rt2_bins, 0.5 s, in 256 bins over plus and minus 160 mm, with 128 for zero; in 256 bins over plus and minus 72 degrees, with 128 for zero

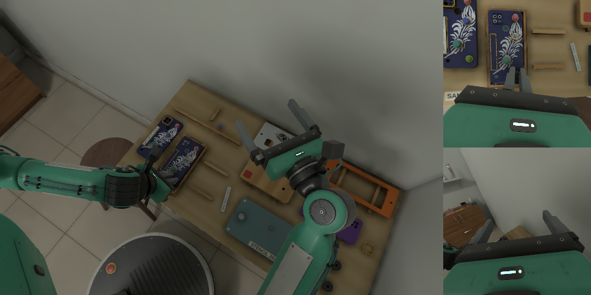R 585 117 347, 14 99 -7, 99 -15 -3, 110. L 360 222 39, 49 12 -86, 25 -97 1, 10. Base. Camera 365 -61 804, 21 34 -91, 84 -55 -1

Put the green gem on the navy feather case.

0 128 128 128 128 128 128 0 128 128 126 128 127 128 196 128 128 128
